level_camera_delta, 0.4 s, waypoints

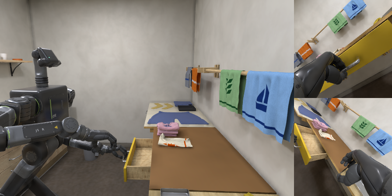R -197 388 787, 29 94 18, 80 -34 49, 36, tips 15 22 124, 21 73 125, 4 72 125, -13 72 122, -28 75 109. L -177 668 1226, 71 70 -5, -70 71 5, 3, tips 15 -37 123, 21 -55 124, 4 -56 124, -12 -56 122, -28 -56 110. Base. Camera 1390, 0 18 98, 100 1 0

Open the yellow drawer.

R500500500500500500501t500500500i500500500m500500500r500500500l500500500 L489500500500500500497t502484494i499508497m501504498r500504498l500501500 B500500500
